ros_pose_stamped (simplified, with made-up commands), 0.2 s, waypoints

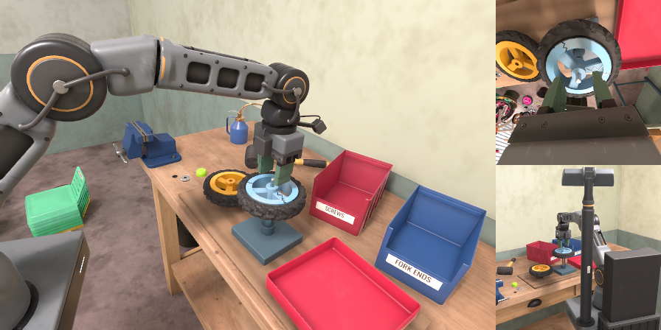R 608 81 206, 0 1 -100, 32 -95 -1, 45. Camera 390 -392 519, 27 82 -50, 96 -29 5
pose: {position: {x: 0.6080, y: 0.0806, z: 0.2062}, orientation: {x: -0.987, y: -0.163, z: -0.003, w: 0.003}}
gripper: {position: 0.0450}

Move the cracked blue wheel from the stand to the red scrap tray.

pose: {position: {x: 0.6082, y: 0.0816, z: 0.1986}, orientation: {x: -0.987, y: -0.163, z: -0.003, w: 0.003}}
